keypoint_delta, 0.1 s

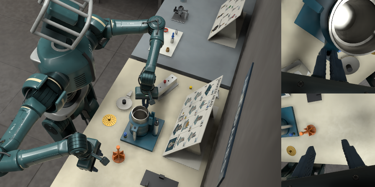R -133 1125 517, 22 96 15, -25 20 -95, 53. L 68 1290 917, -1 100 0, -100 -1 -4, 9. Base. Camera 2294, 3 79 61, 100 -3 0

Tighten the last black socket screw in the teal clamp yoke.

R500500500 L500500500508500501491500499 B500500500
